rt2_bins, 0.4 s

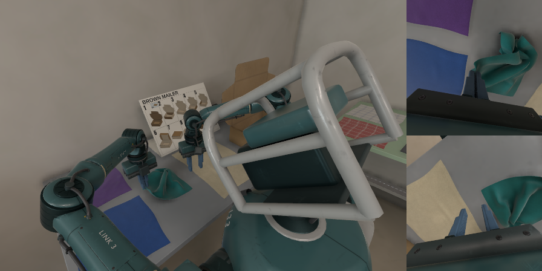R 461 -122 95, -1 0 -100, 27 96 0, 34. L 539 68 66, -1 0 -100, -4 -100 0, 2. Base. Camera -46 271 624, 65 -56 -52, -66 -75 -2

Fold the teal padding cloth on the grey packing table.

0 138 131 116 127 129 101 184 123 136 134 129 129 149 255 128 128 128
